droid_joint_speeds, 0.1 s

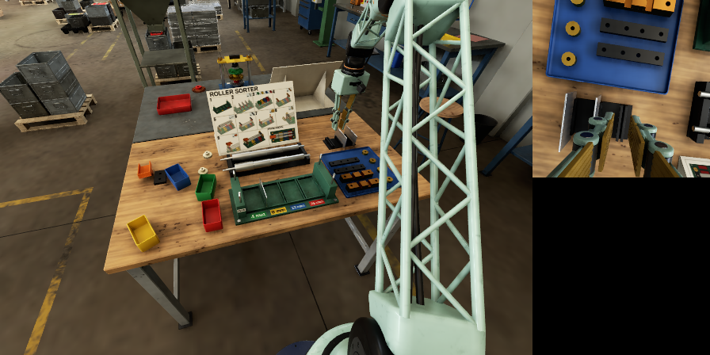R joints 24 52 72 1 57 -25, 895 -388 138, -1 2 -100, 0 100 2, 24. Torso joints 166. Base. Head -15 45. Camera 59 189 738, 68 -18 -71, -26 -97 0

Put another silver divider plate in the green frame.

[0.10, 0.22, -0.44, -0.01, 0.22, -0.09, 0.86, 0.000, 0.000, 0.000, 0.00, 0.00, 0.00]
